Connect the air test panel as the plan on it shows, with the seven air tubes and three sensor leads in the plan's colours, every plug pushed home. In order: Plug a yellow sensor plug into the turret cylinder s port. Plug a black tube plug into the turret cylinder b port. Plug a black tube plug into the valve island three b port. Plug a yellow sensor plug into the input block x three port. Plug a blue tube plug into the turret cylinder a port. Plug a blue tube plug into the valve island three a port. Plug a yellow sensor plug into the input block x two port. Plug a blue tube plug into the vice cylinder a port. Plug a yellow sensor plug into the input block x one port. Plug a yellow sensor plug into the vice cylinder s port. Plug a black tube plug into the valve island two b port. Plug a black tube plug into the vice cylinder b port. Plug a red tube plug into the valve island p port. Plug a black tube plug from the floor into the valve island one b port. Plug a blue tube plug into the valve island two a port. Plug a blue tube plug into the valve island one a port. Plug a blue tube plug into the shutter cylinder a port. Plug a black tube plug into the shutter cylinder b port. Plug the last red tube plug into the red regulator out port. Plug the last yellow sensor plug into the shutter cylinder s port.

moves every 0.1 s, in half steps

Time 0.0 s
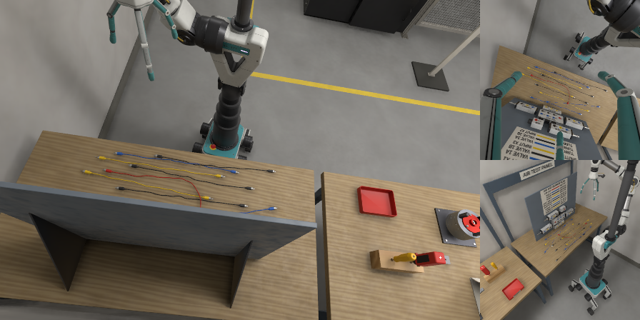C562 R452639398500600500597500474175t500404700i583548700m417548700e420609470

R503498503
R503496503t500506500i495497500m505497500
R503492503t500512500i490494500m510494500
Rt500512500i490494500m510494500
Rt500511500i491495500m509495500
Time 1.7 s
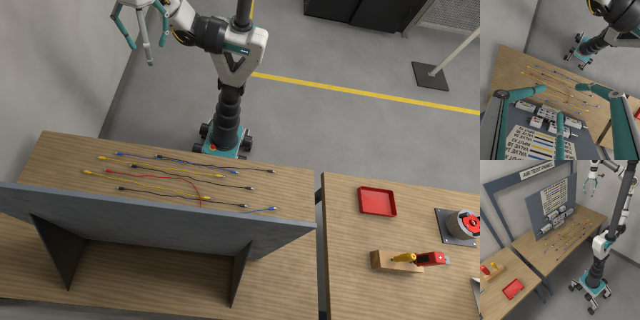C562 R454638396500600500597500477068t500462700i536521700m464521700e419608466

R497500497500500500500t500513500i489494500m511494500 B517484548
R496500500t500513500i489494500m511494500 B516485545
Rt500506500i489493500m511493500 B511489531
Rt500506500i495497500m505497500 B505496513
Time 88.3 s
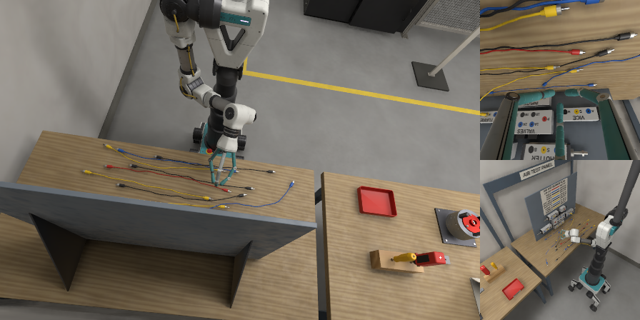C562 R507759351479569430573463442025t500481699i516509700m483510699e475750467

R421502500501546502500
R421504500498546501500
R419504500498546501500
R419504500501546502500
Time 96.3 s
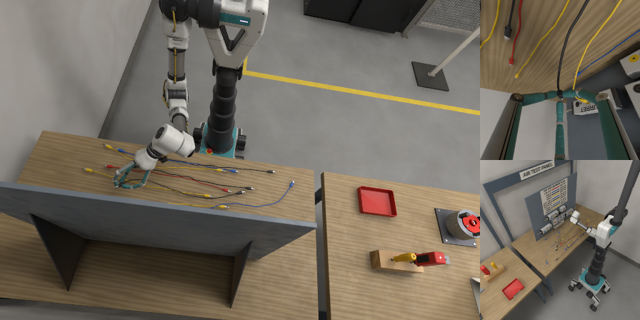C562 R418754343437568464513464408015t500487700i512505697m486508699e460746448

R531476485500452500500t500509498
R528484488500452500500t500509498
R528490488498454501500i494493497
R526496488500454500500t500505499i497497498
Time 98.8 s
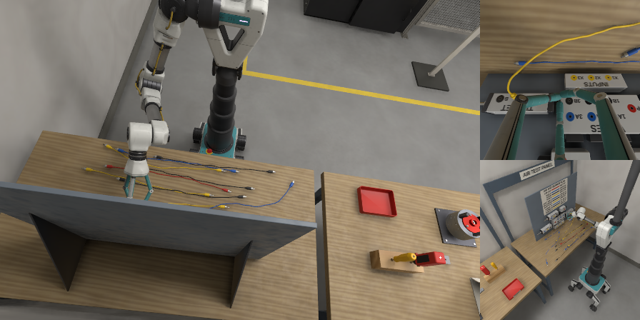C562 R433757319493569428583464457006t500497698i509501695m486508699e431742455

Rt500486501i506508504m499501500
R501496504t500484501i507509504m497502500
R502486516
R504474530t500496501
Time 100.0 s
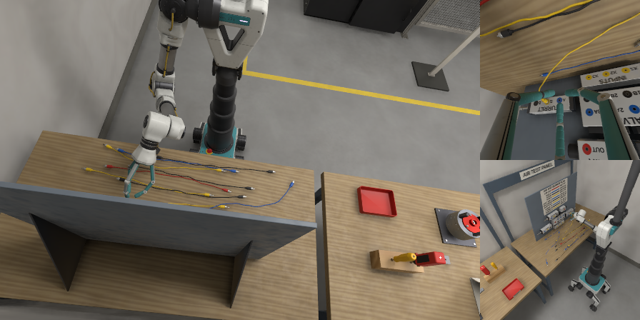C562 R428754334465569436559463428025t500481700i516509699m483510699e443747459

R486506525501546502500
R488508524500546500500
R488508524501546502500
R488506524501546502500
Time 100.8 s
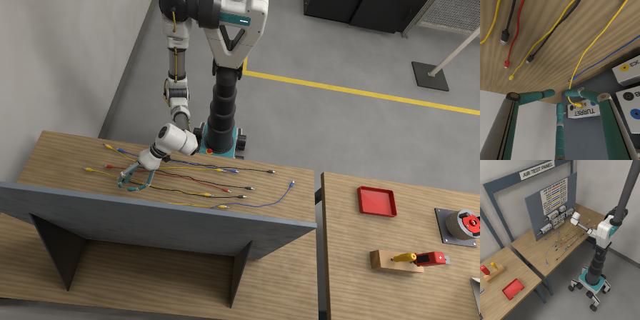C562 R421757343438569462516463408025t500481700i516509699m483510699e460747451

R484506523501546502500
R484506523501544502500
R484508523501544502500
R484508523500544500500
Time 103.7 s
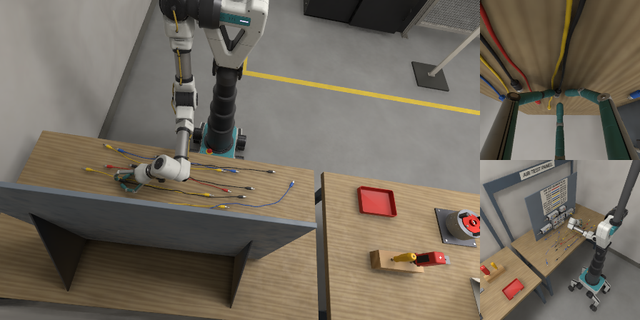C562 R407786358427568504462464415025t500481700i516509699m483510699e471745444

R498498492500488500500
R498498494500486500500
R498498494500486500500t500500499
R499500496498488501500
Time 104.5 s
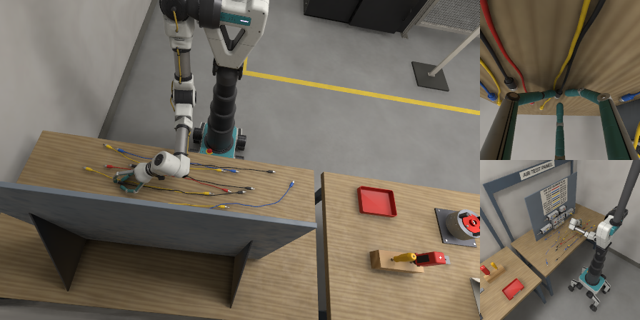C562 R406786356427568496471463412023t500483698i516509699m483510699e469746448

Rt500498502
hold
Rt500496502
Rt500495502
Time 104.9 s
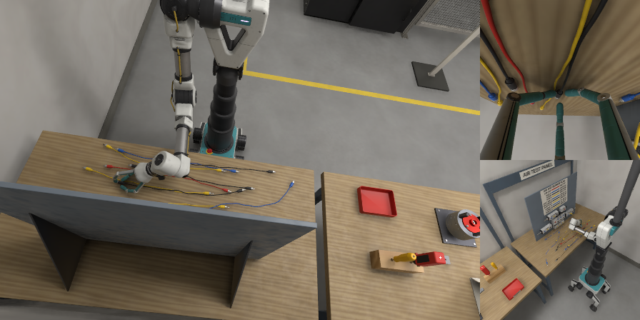C562 R406786356427568496471463412023t500484699i516509699m483510699e469746448

hold
Rt500494502
hold
Rt500494502
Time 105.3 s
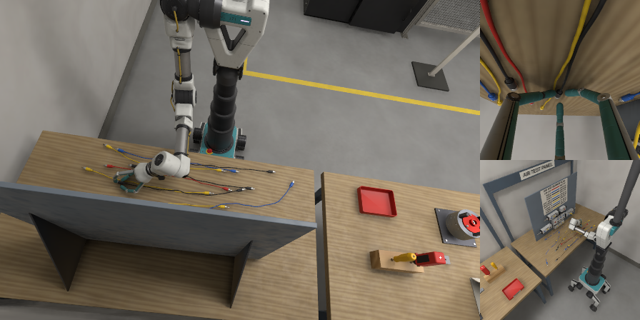C562 R406786356427568496471463412024t500483699i516509699m483510699e469746448

Rt500493502
hold
hold
Rt500493503
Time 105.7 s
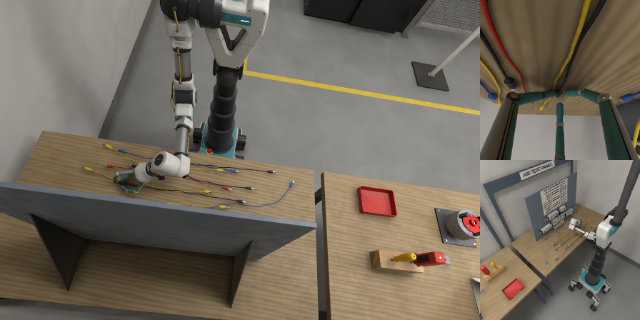C562 R406786356427568496471463412024t500482699i516509699m483510699e469746448

hold
Rt500492503
hold
hold
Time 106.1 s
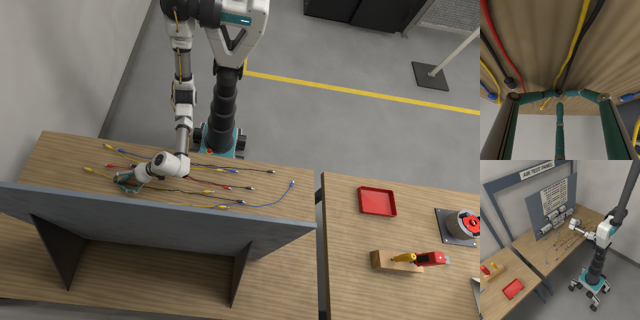C562 R406786356427568496471463412024t500482700i516509699m483510699e469746447

hold
Rt500492502
Rt500513498i486491496m504498500
Rt500514497i484490494
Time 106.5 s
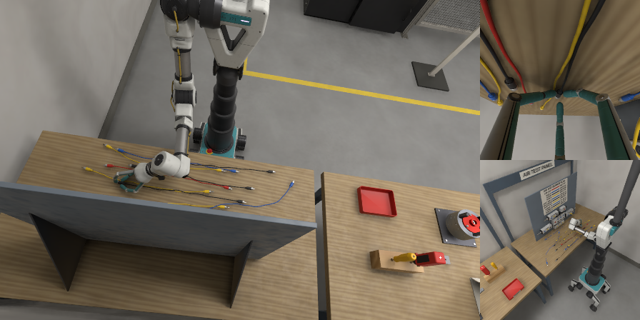C562 R406786356427568496471464412014t500487699i509506697m485508699e469746447

Rt500514497i484491494
Rt500514496i485487492
Rt500514496i486485492
Rt500513497i488484492
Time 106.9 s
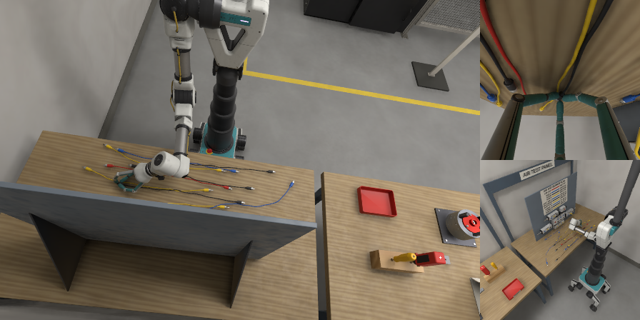C562 R406787356427568496471463412010t500492698i504510696m487507699e469746448

Ri490482493
Rt500511497
Ri491482493
hold
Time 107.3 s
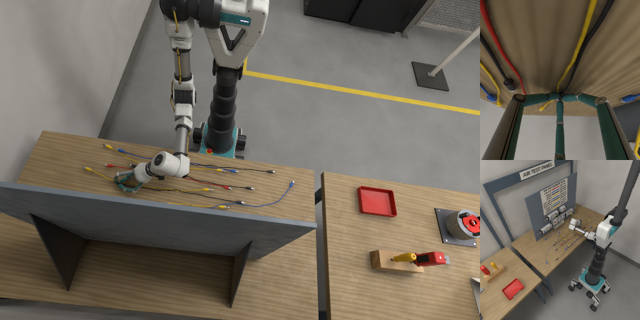C562 R406787356427568496471463412010t500492699i504510697m487507699e469746448

hold
hold
hold
hold
R501496496
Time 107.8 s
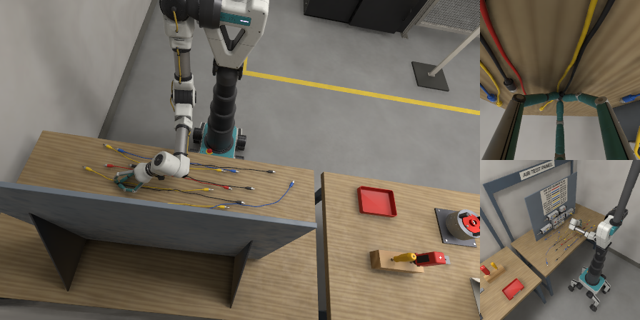C562 R406787356427568496471463412010t500492699i504510697m487507699e469746448

R501490489
R502490477
R502492470
R501496468
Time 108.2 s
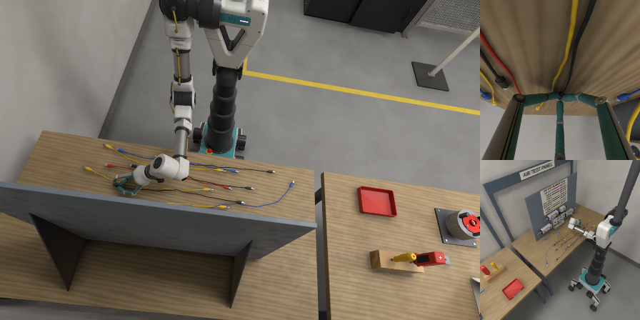C562 R406786352427568496471463412010t500492699i504510697m487507699e469745445

R503496472
R503498482
R504498491
hold
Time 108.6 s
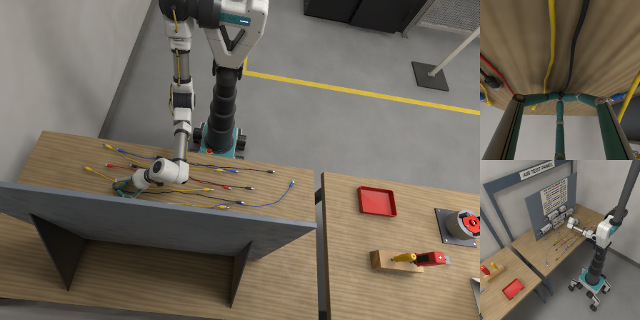C562 R406786349427568496470463412010t500492699i504510697m487507699e468744441

hold
hold
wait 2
Rt500506498i495491497
Rt500499500i500500501
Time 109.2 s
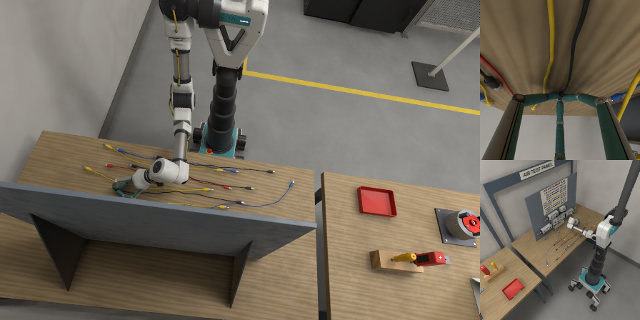C562 R406786349427568496471463412010t500491699i504510697m487507699e468744441

Ri501500500m499501500
Rt500498500i502501500m498501500
R501496502500502500500t500498500m497502500
R502498499500506500500t500494500i505502500m496502500
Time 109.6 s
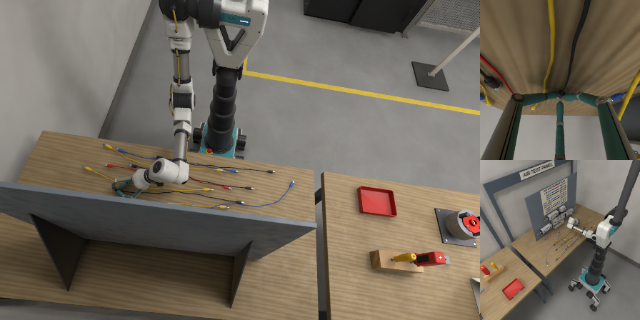C562 R406786349427568496470463412015t500489699i506511697m485509699e468744441

R502498499500510500500t500492500i508500501
R502498499500512500500i508499502m499500500
R502498499500512500500i506498502
R502498501500510500500
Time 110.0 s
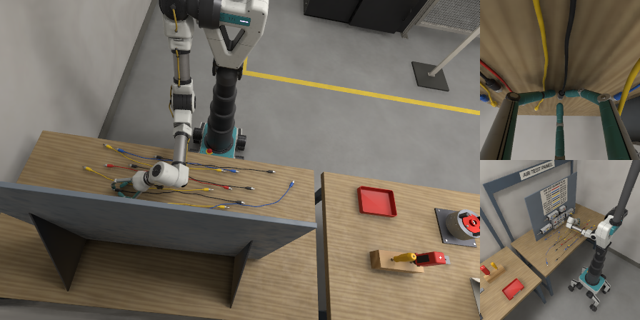C562 R406786349427568501464464414024t500482699i515510699m483510699e469742438

R502498499500510500500t500498501
R502500499500510500500i501500500
R500500500500512500500
R500500500500512500500t500498501
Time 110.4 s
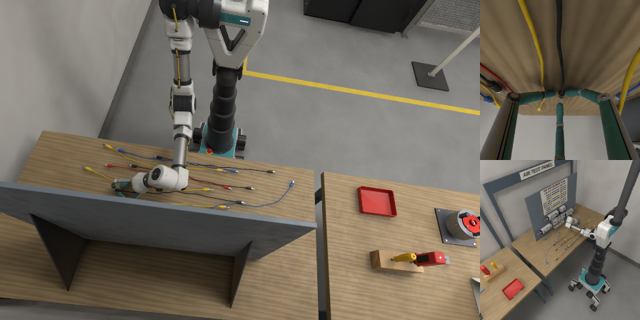C562 R406786349427568505460463416025t500482699i516510699m483510699e470741434

R502502499500512500500t500497501
R502502501500510500500t500497501
R502502501500510500500
R502502501500508500500t500496501
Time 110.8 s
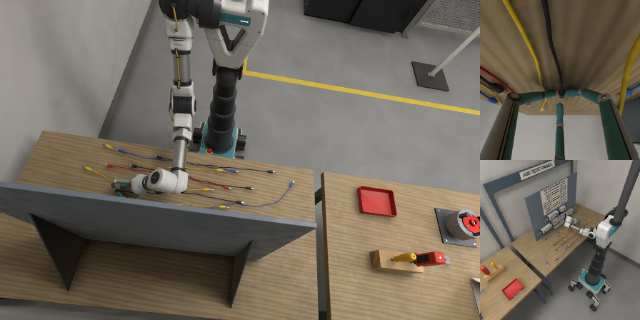C562 R406786349427568511454463419025t500482699i516510699m483510699e470739431

R502502501500506500500
Rt500495501
hold
Rt500494501
hold
Ri501500501
Rt500494501
hold
Rt500494502
Rt500494502
hold
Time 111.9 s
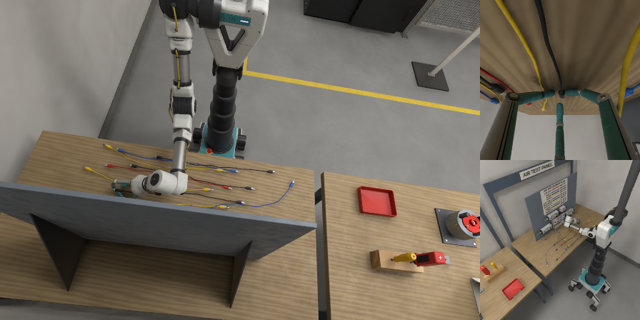C562 R406786349427568512452463420026t500481699i516510700m483510699e470738429

hold
R501500502499498498500
R498498501499494498500t500493502
R496502499i501500500
R496508499500494500500
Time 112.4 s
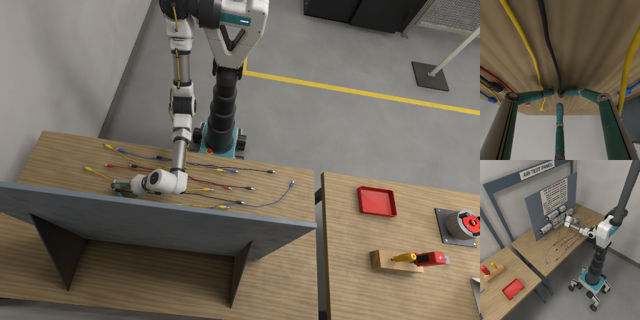C562 R405786348428568510454464419028t500479700i517510700m483510699e470739430

R496510499t500496501
Rt500497501
Ri499500500
R496510501t500498501
hold
Rt500499501
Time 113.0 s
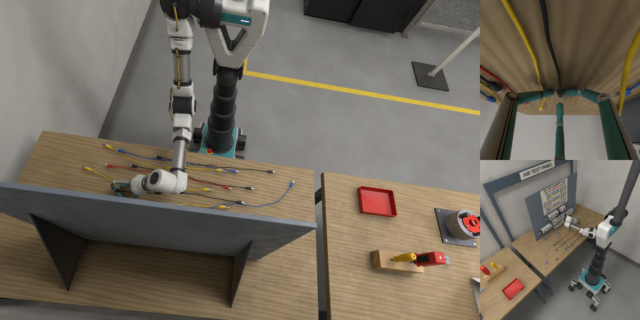C562 R405786348427568510455464418027t500479700i517510700m483510699e469739430

hold
hold
Rt500502500i483490493m504498500
Rt500514498
Ri485491494
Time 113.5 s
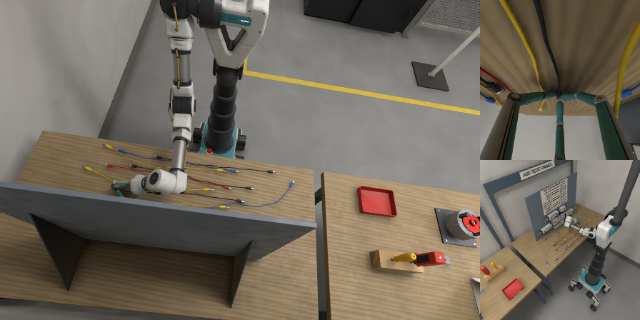C562 R405787348428568510455464418013t500484699i505505696m486508699e469739430

Ri488489495
Ri490483494
Ri491479492
R501504502i491479491
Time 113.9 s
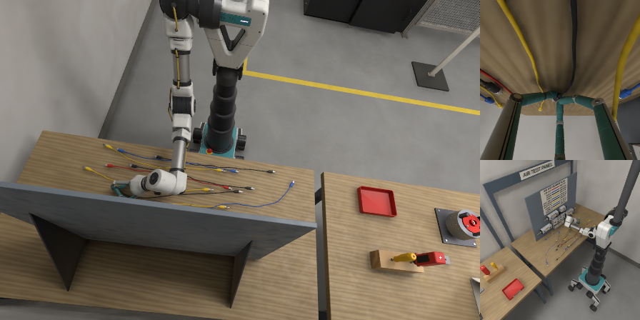C562 R405787348427568510455464418012t500486700i495506693m486508700e469739430

Ri491479491
Ri492480492
Ri500485498
Ri513492506
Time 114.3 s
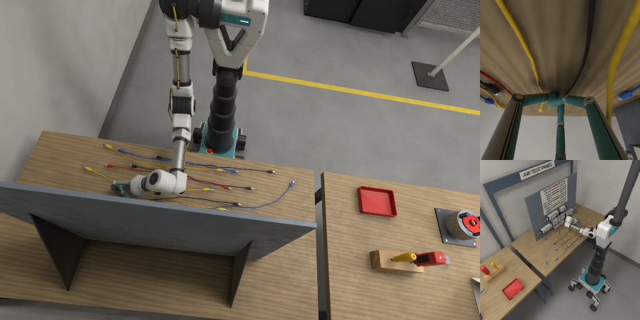C562 R405787348428568510455464418017t500491698i485487685m486510700e469739430

Rt500506499i511506507m501497500
Rt500508498i510509506m501495499
Rt500509498i509509506m502493499
Ri514513509m503491498
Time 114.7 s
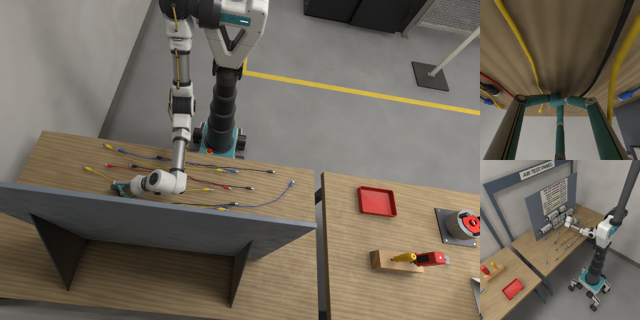C562 R405788348428568510455464418014t500496698i486491686m484510701e469739430

Ri514513509m506489497
Ri515512509m510488495
Ri516511509m512488494
Rt500505498i516510509m514487494
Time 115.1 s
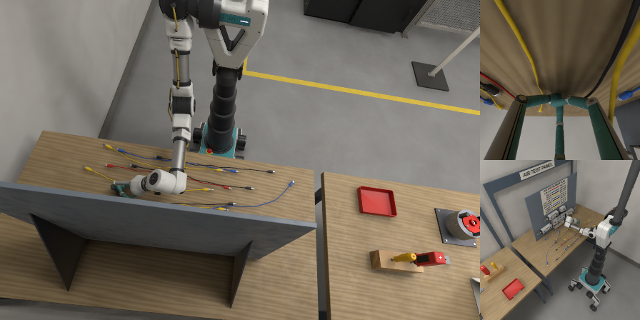C562 R405788348428568510455464418012t500497698i486493687m483509701e469739430

Rt500507498i517509509m515487494
hold
hold
hold
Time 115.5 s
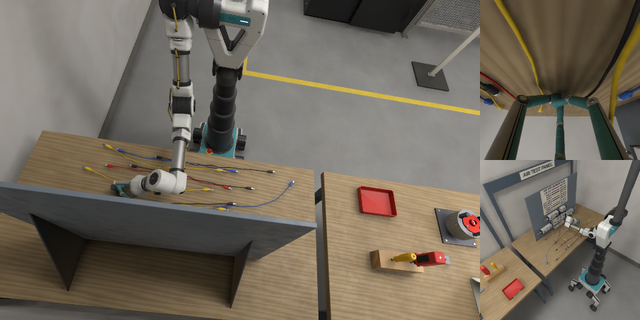C562 R405788348428568510455464418011t500498698i487494687m484510701e469739430

hold
hold
hold
Rt500487501i530515514m505496498
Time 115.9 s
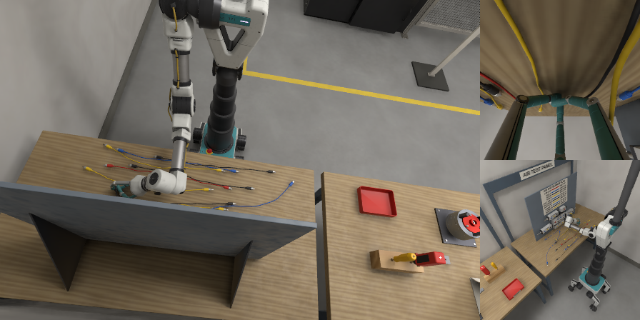C562 R405788348428568510455464418011t500497698i487494687m484510701e469739430

R502494501t500479501i541521515m501499497
R502480501t500478501i545524515
R502466499t500483501i513507502m496502500
R501452487t500491501
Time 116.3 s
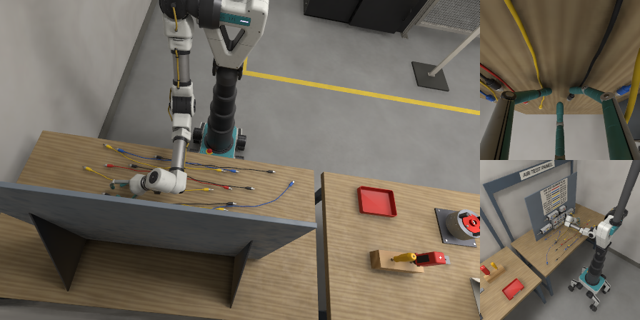C562 R405784348428568509455464418037t500472699i525515701m485509699e469739430

R499442473t500507498i487491496m507496498
R498448471t500523494i471483489m521488491
R500462477t500500501i498499499m498502501
R501478489t500496503i506504503
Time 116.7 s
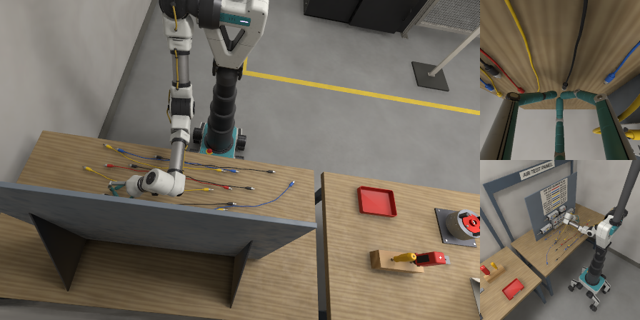C562 R404776343428568510455464418015t500481698i511506697m491505697e469736425

R501488496t500495503i509506504
R502494499i502502501m496502501
hold
hold
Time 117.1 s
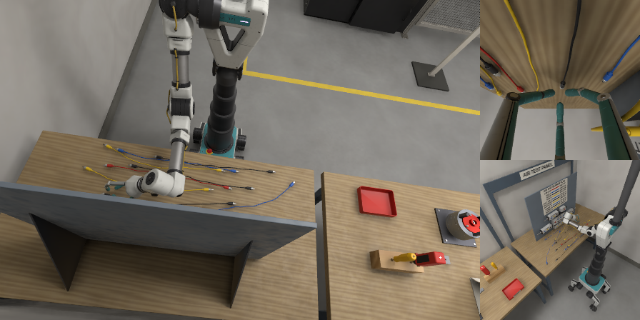C562 R404776343428568510455464418025t500481699i516510699m484509699e469735425

hold
hold
hold
hold
